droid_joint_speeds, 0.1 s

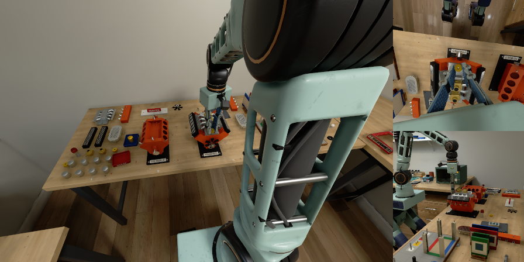R joints -20 9 -24 111 4 62 152, 436 -9 959, -1 0 -100, -38 93 1, 21. Torso joints 254. Base. Camera 0 123 1392, 70 -11 -71, -15 -99 0

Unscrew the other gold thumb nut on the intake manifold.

[0.00, 0.01, 0.00, 0.00, 0.01, -0.01, -0.01, 0.92, 0.000, 0.000, 0.000, 0.00]
